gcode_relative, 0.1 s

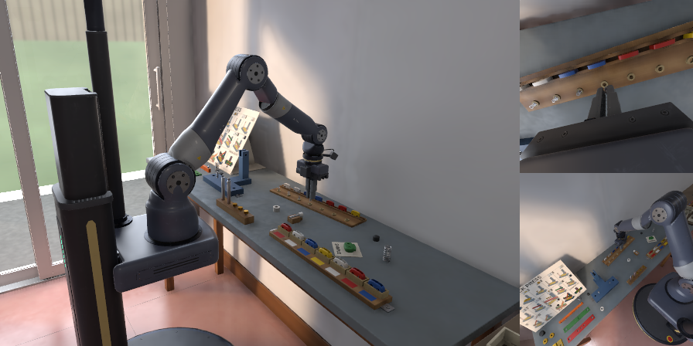R 572 0 48, 0 0 -100, 12 -99 0, 6. Base. Camera -295 -988 570, 52 79 -32, 84 -54 2

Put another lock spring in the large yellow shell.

G91 G1 X-14.4 Y-22.2 Z5.6 A0.0 B0.1 C-0.3 S7.4
